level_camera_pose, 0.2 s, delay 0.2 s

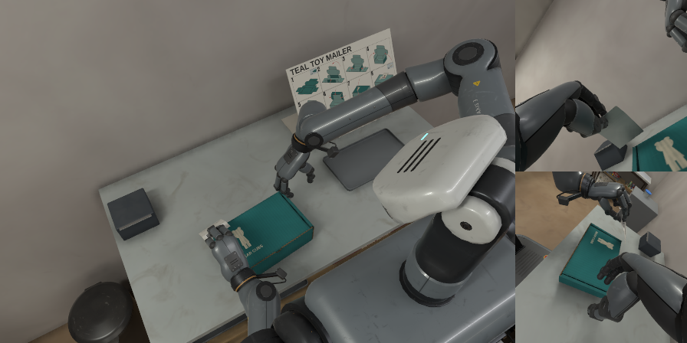R 56 906 643, 26 96 5, -88 26 -40, 52, tips 17 13 123, 27 81 124, 6 82 125, -13 40 67. L -166 907 496, -50 50 71, 29 87 -41, 0, tips 17 -42 122, 24 -55 124, 6 -54 124, -14 -43 57. Base. Camera 1074, -5 79 61, 100 7 0
R514726411526596505412526460052t500500500i500500500m500500500r500500500 L458727374450550571529587459000t500500500i500500500m500500500r500500500 B500500500

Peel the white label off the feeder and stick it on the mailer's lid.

R514727411m500500499 L482726382449550570529587460000t501491497i499506498m500505498
